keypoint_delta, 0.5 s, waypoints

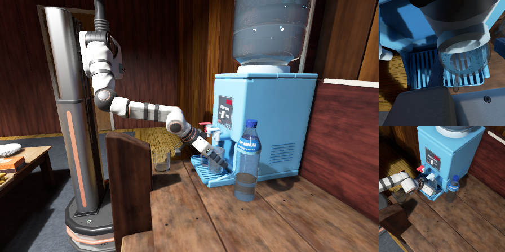R 93 301 659, 68 69 25, 34 0 -94, 96. Camera 982, 0 27 96, 100 -1 0

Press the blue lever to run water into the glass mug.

R447455492516498488497498482
